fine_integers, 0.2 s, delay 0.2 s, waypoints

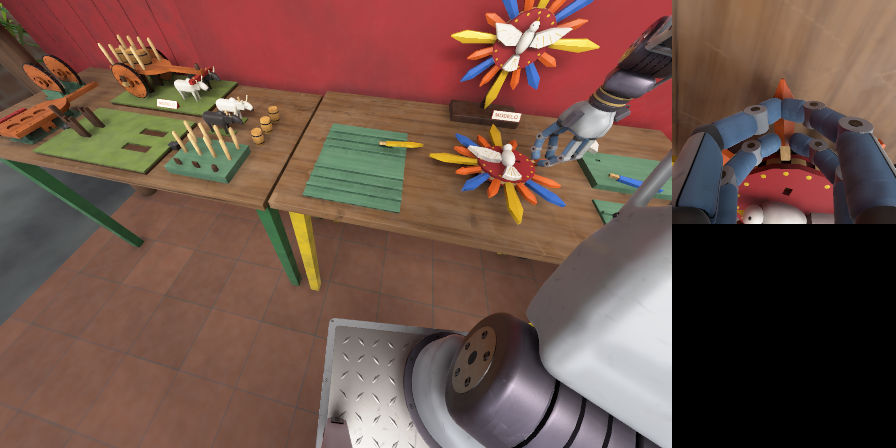R 855 -324 896, 5 3 -100, -97 -25 -5, 0, tips 18 -6 143, 18 3 141, -18 12 145, -18 -11 145. Base. Camera 306 197 1299, 56 6 -83, 10 -100 0
85483,-32435,89556,-24439,18831,-245,0,1835,-632,14257,1842,329,14093,-1842,1161,14512,-1842,-1099,14538,0,0,0

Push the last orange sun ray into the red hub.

85537,-33000,89885,-24434,18844,-259,0,1835,777,13353,1842,-1683,12798,-1842,-2042,12513,-1842,2100,12539,0,-2,3
